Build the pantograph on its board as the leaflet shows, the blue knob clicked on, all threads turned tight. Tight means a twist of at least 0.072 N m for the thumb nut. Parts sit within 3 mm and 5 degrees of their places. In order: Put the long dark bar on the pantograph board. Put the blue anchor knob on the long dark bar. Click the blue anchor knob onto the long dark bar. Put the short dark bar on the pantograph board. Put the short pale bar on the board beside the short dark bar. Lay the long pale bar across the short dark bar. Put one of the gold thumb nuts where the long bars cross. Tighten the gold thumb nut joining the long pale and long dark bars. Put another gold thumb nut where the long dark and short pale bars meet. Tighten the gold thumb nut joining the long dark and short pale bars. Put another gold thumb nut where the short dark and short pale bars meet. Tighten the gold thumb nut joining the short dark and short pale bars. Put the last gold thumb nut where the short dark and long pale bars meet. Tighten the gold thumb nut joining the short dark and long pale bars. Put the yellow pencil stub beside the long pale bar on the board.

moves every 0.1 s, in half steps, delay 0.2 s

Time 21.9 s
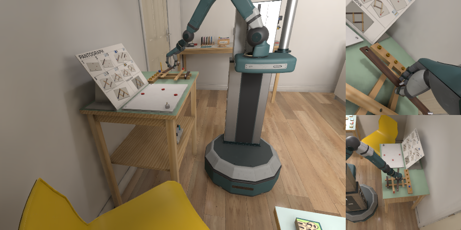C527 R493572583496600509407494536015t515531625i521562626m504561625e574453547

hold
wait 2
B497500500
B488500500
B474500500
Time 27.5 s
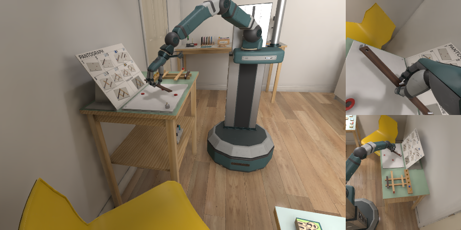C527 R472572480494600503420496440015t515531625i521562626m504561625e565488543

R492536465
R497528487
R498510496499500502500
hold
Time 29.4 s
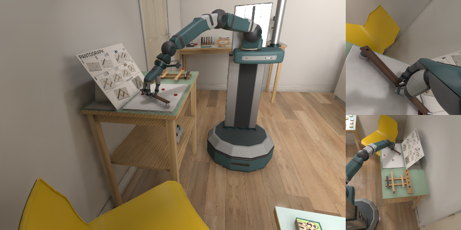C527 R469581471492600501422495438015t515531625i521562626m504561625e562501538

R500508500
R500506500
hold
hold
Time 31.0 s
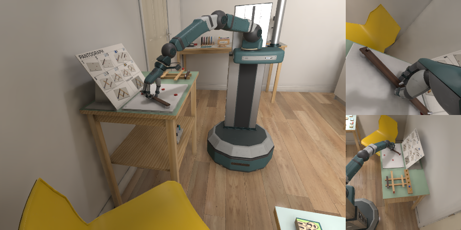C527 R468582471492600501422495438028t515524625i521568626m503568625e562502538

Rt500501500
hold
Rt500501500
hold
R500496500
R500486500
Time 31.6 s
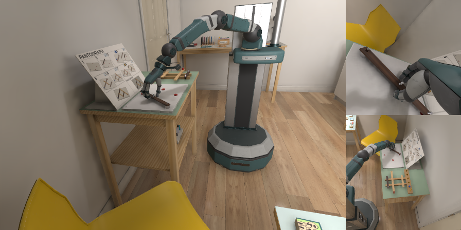C527 R468582471492600501422495438034t515522624i521571625m504571625e562502538

R500474500
R500466500
R500460500
R500456500
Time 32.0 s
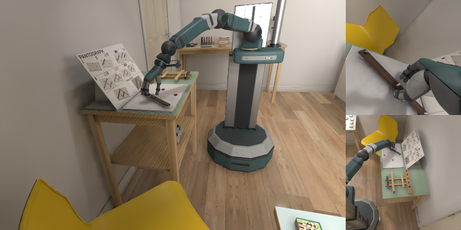C527 R468577471492600501422495438033t515523624i521571625m504571625e562500538

R502466501
hold
hold
hold
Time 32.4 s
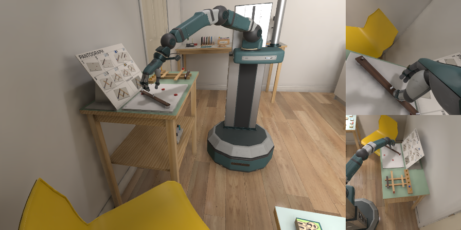C527 R469571471492600501422495438033t515523624i521571625m504571625e563497539

hold
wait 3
B503500500
B513500500
R500500497 B527500500
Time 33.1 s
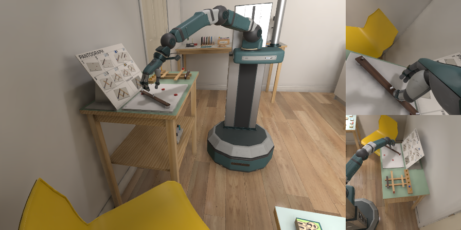C527 R468571470492600501422495438033t515523624i521571625m504571625e563497539

B540500500
B551500500
B558500501
B562500501
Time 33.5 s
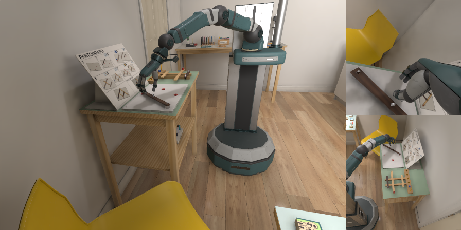C527 R465571456492600501422495438033t515523624i521571625m504571625e559497524

B562500501
B559500500
B552500501
B542500501
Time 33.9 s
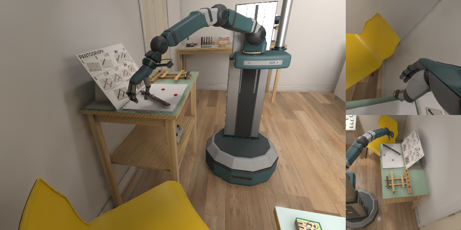C527 R457571427492600501422495438033t515523624i521571625m504571625e553497499

B529500500
B515500500
hold
hold
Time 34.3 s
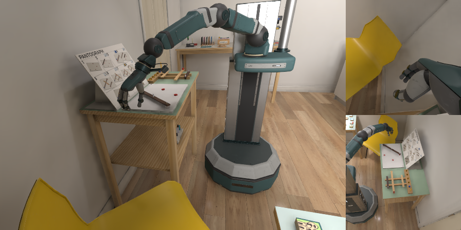C527 R455571416492600501422495438033t515523624i521571625m504571625e550497485

hold
hold
hold
hold
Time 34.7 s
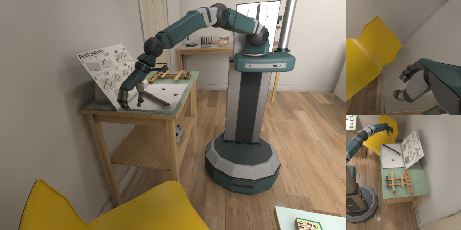C527 R455571417492600501422495438033t515523624i521571625m504571625e550497485

hold
hold
hold
R503498528500504500500t500503500i500498500m500499500
R504496558500508500500t500508499i500495499m500497499
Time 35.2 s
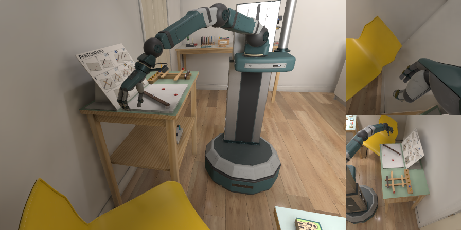C527 R455571417492600501422495438033t515523624i521571625m504571625e550497485

R507494583500510500500t500503500i500498500m500498500
R506498596500512497500t500499500i500501500m500499500
R508500603500514497500
R507500607500516497500
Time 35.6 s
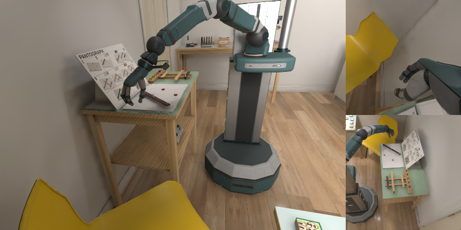C527 R456571432493600501418495444027t515527624i521568625m504569625e551485493

R506500609500516497500
R506500609501516498500t500499500
R506500609501516498500
R508500610501516498500
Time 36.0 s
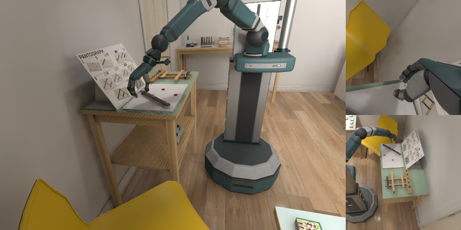C527 R458571455494600502411495454030t515524624i521570625m504569625e554474503

R508502610500518497500
R506502609500518497500
R506500609500518500500
R506500609500518500500
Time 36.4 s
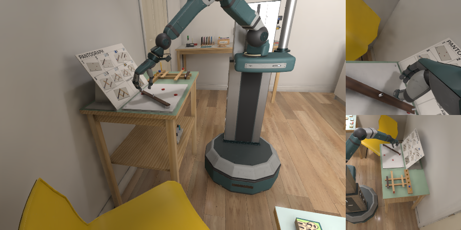C527 R459571478496600502406496466031t515524624i521570625m504569625e556468512

R508500610500520497500
R508500610500520497500
R506500612501520498500
R506500612500520500500
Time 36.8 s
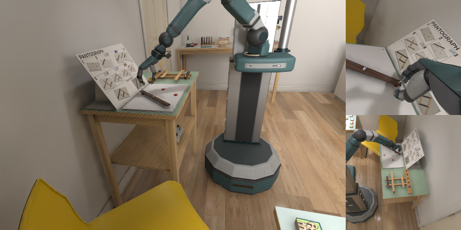C527 R461571503497600502402497481031t515524624i521570625m504569625e558464521

R508500610500520500500
R508500610500520497500
R508500610500520497500
R508502610500520500500
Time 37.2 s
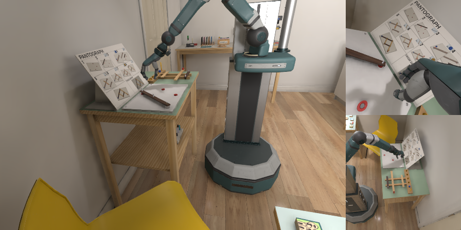C527 R462571523497600502400497494031t515524624i521570625m504569625e559462529

R509500611500522500500
R508500613498522499500
R506500612500520497500
R508500610501520498500
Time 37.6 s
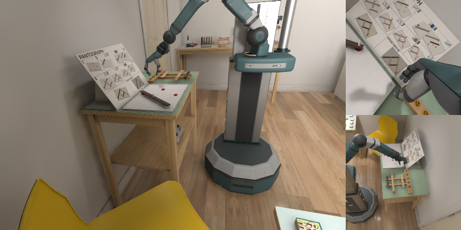C527 R464571546498600501401498510031t515524624i521570625m504569625e560461538

R509500611500520500500
R509500611500522500500
R508500610500520500500
R510500610500520500500
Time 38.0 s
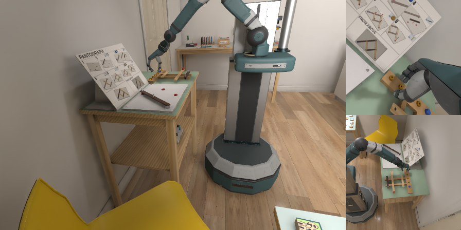C527 R465571569499600501403499525031t515524624i521570625m504569625e560463546

R510500610500520500500
R510500610500520500500
R510502607500518500500
R508504600500516500500
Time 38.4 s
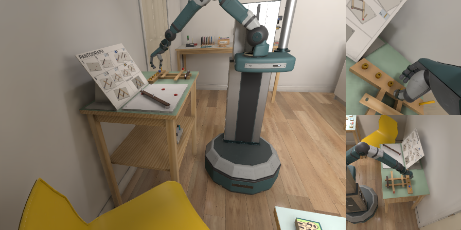C527 R467571594500600500409500541031t515524624i521570625m504569625e560466555

R507516573500512500500
R506526546500508500500
R505520522
R502506510
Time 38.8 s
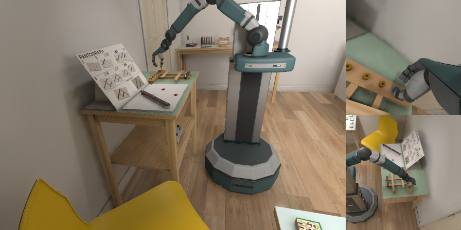C527 R468574607500600500412500548031t515524624i521570625m504569625e558471562

hold
hold
hold
hold
hold
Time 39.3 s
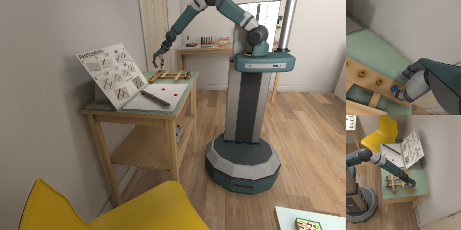C527 R468575608500600500412500548031t515524624i521570625m504569625e558471563

R500516500
R501530498
R501534498
R501528498
R501518498
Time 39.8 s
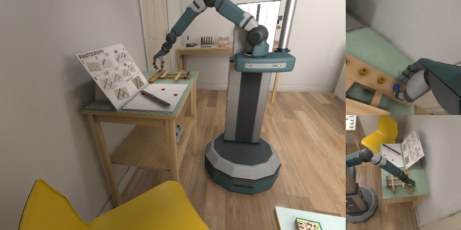C527 R468581608500600500412500548031t515524624i521570625m504569625e557474563

hold
hold
hold
Rt500505500i500495500m500495500
hold
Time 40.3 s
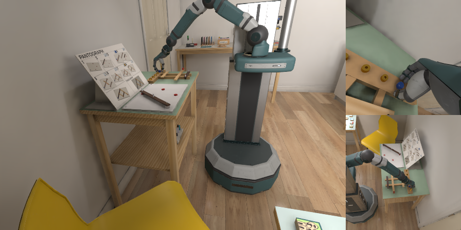C527 R468582608500600500412500548031t515524624i521570625m504569625e556475564

Rm500495500
Rt500504500i500495500m500495500
Rt500504500i500495500m500495500
Ri500495500m500495500
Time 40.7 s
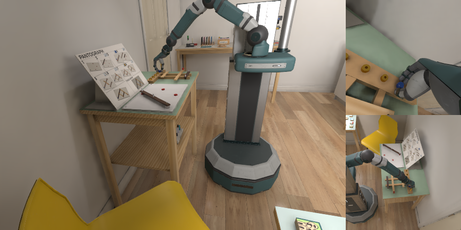C527 R468582608500600500412500548021t515529624i521565625m504564625e556475564

Rt500504500i500495500m500495500
Rt500499500i500495500m500495500
Rt500501500i500499500m500499500
Rt500507498i500497499m500499499
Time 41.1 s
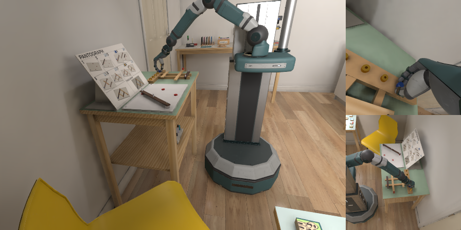C527 R468582608500600500412500548013t515531625i521560626m504559626e556475564

Rt501513496i500496497m500498498
Rt501515496i499493497m500497498
Rt501513496m500496498
Rt501508498i499494499
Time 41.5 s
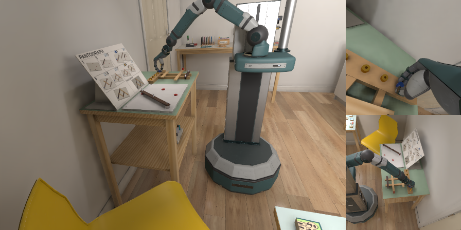C527 R468582608500600500412500548011t515533624i521559625m504559625e556475564

hold
hold
R500470500t500508498
R501444493
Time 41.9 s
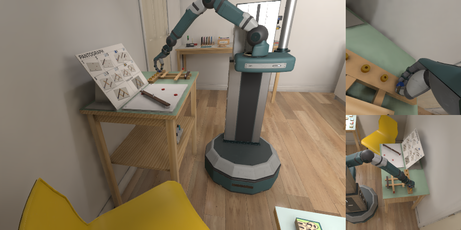C527 R468582608500600500412500548011t516533624i521560626m504559625e556475564

R505438460500494500500
R509454427500490500500
R509474404500486500500
R510492394498484499500t501510497i500493497
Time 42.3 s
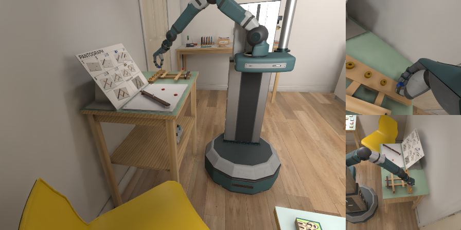C527 R469571600500600500410499545012t515532624i521559626m504559625e561467558

R511500390498482499500i500494498
R512500388500482500500t501511497i500493498
R512500385500480500500t500509497i499495498
R511500387498480499500i499494498
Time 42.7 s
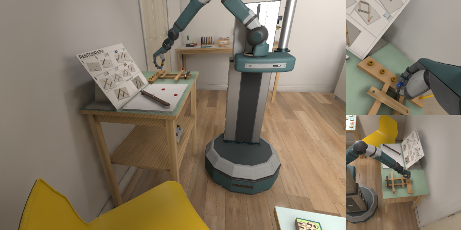C527 R472570575499600500405499531011t515533624i521559625m504559625e564460549

R511500387498480499500t501510497i499493497
R509500385498480499500t501512496m500495498
R512500385498480499500i500492497
R512500385500478500500
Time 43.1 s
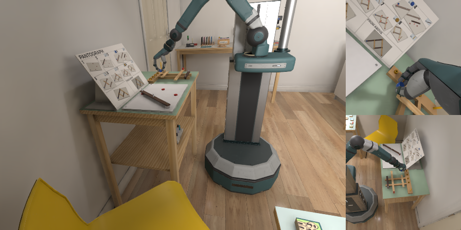C527 R475570554500600500402500519011t515532624i521559625m504559625e566457540

R512500385500478500500m501495498
R511500387500478500500t501512497
R510500384498478499500
R512500382498478499500
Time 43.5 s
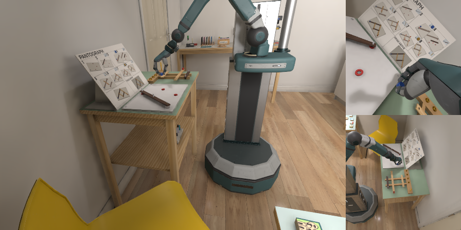C527 R477570531500600500400500502011t515533624i522558625m504559625e568455532

R513500384500478500500
R512500385499476502500
R512498385500478500500
R512498385498478499500
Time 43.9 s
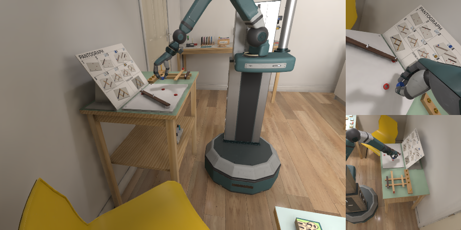C527 R480570505500600500401500483011t515533624i522558625m504559625e569455524

R513500386500478500500
R515502385499478502500
R513500384499478502500
R513500384500478500500
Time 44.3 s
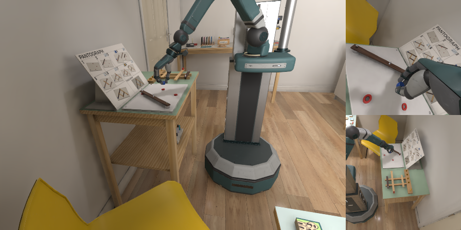C527 R483570484500600500405500469011t515533624i522558625m504559625e569456516

R515500385498480499500
R513500386498480499500
R514502389500480500500
R513508399499482502500
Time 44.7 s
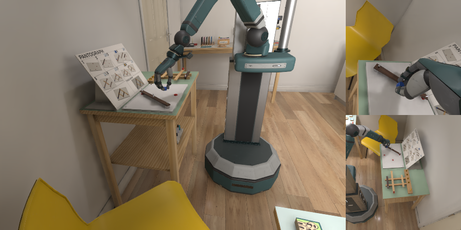C527 R485570461500600500411500455011t515533624i522558625m504559625e568459507

R510524428499488502500t502511497i499494498
R506534461t502512496i499493498
R503526484t502511497i499494498
R502510494t501508498i499495499m500496499
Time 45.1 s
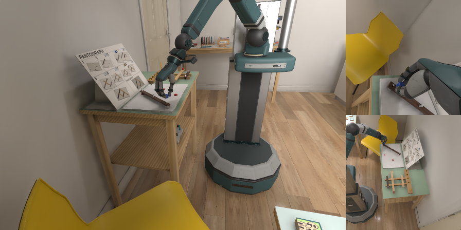C527 R487575446500600500415500447011t515533624i521559625m504559625e566464499

R503500497500500500500
hold
R500500500
hold
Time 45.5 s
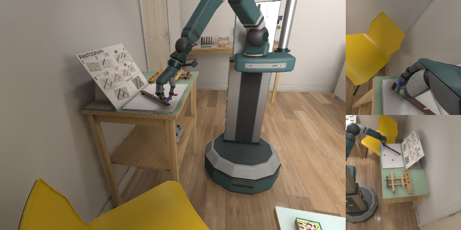C527 R487576445500600500415500447011t516532624i521559626m504559626e565465499

hold
R501502498
R503504500
R503504500
R500504500
R500506500
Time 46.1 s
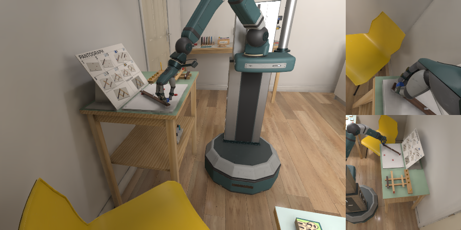C527 R488577445500600500415500447011t516532624i521559626m504559626e565465499

R500506500
R500508500
R500512500t500510497i500494498
Rt500512496i500493497m500496498
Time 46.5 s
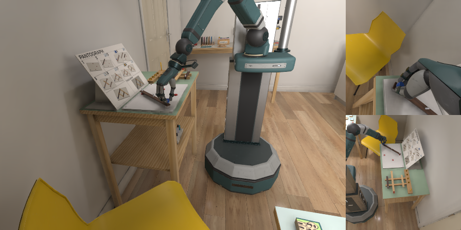C527 R488577445500600500415500447011t516532624i521559626m504558625e565465498

Rt500513496
R500502500t501510497
Rt501511497m501495498
Rt501507498i499496499m501496498
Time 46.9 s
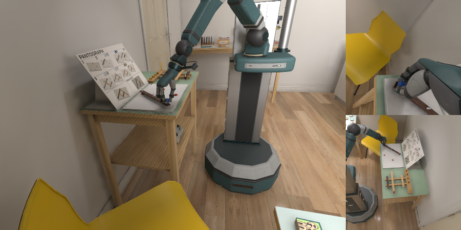C527 R488579445500600500415500447009t515534624i522558625m503558625e564466498

hold
hold
Rt500504499i500497499m500498499
Rt499500500i500499500m500500501
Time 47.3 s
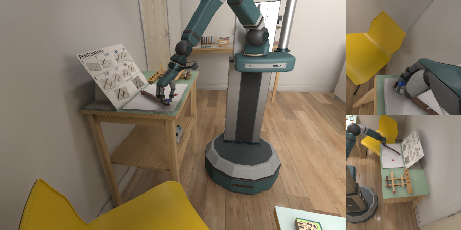C527 R488579445500600500415500447010t516533624i521559625m504558625e564466498

Rt500498500i500502500m500503501
Rt500496500i500504500m500505501
R500496500t500490500i500511500m500513500
R500490500t500489500i500513500m500513499
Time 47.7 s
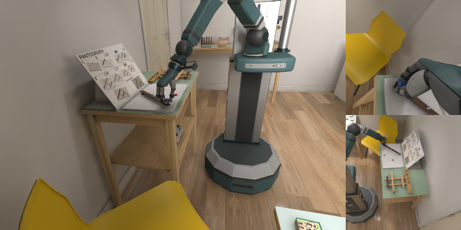C527 R488579445500600500415500447013t516531624i521560625m504560626e564466498

R498484499t500493500i500509500m500509499
R495482496m500503500
R488482493
R480486489
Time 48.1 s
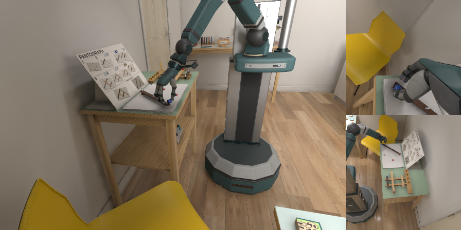C527 R488576444500600500415500447035t515522624i521572625m504572625e565465499

R476494488
R478504489
R484506492
R493508496
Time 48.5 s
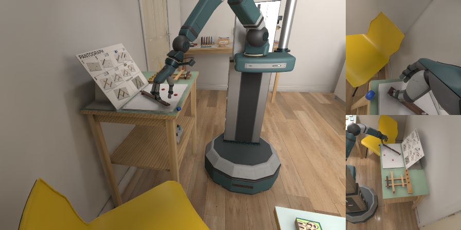C527 R483575442500600500415500447035t515522624i521572625m504572625e564467498

R498510499
R500510500
R500512500
R500514500
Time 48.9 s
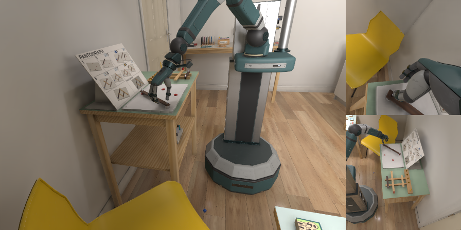C527 R482577441500600500415500447035t515522624i521572625m504572625e562469497

R500514500
R500512500
R500512500t500501500
hold
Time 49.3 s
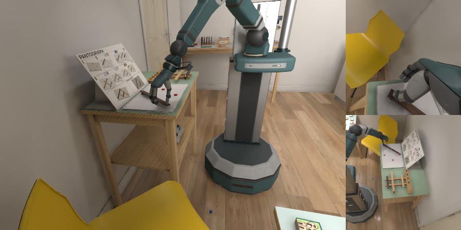C527 R482578441500600500415500447035t515522624i521572625m504572625e561470496

hold
R500504500t499501501
R500496500
R500484500
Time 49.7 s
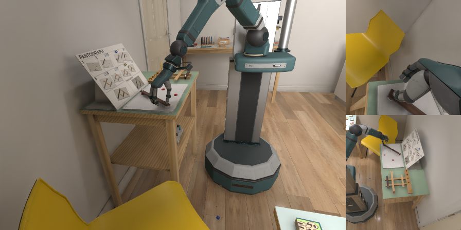C527 R482578441500600500415500447035t515522624i521572625m504572625e561470496

R500472500
R500464500
R500460500
R500464500t501500500
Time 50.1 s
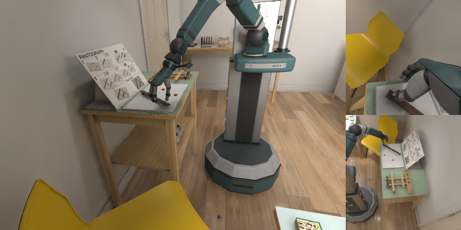C527 R482574441500600500415500447034t515522625i521572625m504572625e563467498

R500470500
R501484498
hold
R500500500
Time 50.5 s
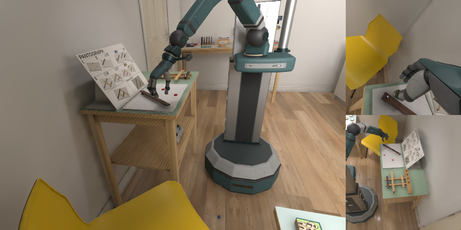C527 R482567441500600500415500447034t515523625i521572625m504572625e566465499

hold
R504500501t500498499i500501500m500501500
R530500499500498500500
R560500500500494500500t500498500
R588500500500490500500
